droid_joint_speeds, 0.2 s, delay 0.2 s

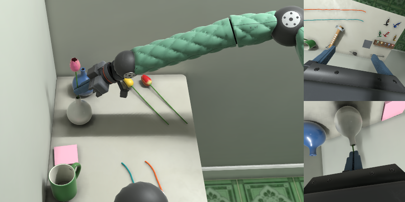R joints -57 123 32 71 101 -17 21, 998 -734 143, 79 -8 -61, 12 99 2, 2. L joints 119 19 -99 77 116 -97 57, 840 -13 411, 0 0 -100, 0 100 0, 110. Torso joints 513. Camera 875 342 1260, -8 -67 -74, -100 7 4

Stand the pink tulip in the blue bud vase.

[0.17, -0.03, 0.12, -0.02, 0.09, -0.27, -0.16, 1.00, 0.00, 0.00, 0.00, 0.00, 0.00, 0.00, 0.00, 0.00, 0.000]
